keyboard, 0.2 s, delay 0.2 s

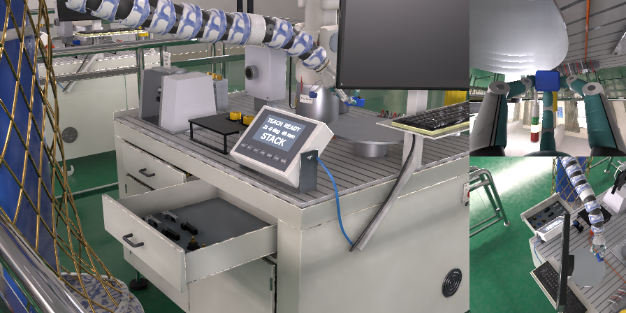R 400 449 1980, 70 70 15, 16 -36 92, 26, tips 0 -26 146, 20 13 146, -10 6 142. Camera 804, 0 32 95, 100 1 0

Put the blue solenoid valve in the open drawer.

> r18 s1 x15 thumb 0 1 -1 index 0 0 -1
